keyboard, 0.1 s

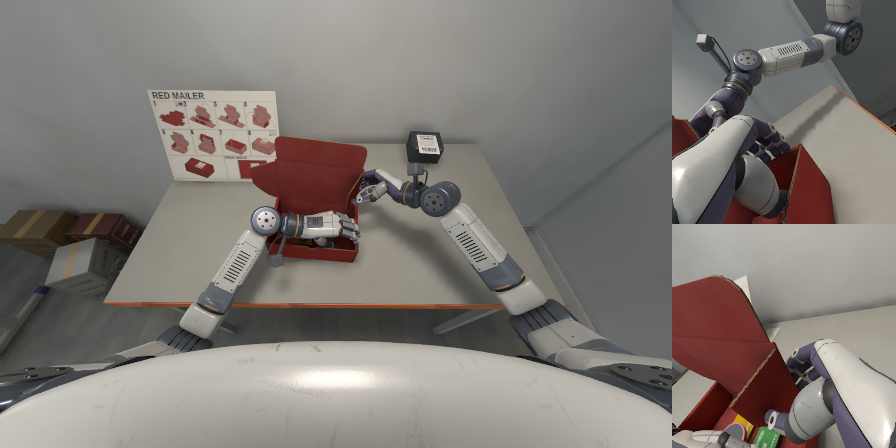R 51 468 421, -86 50 -6, -7 -1 100, 39, tips 15 18 124, 21 73 124, 4 73 124, -13 71 121, -29 69 110. L 26 549 305, 55 84 2, -83 55 -9, 47, tips 15 -17 124, 21 -78 125, 4 -80 127, -12 -78 122, -27 -80 109. Base. Head 0 56. Camera 1405, 0 83 56, 100 0 0

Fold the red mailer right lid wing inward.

R> d10 f1 s10 i2 q1 l1 z6 thumb 0 3 1 index 0 -3 0 middle 0 -3 1 little 0 1 0 L> a8 r10 k1 q1 x2
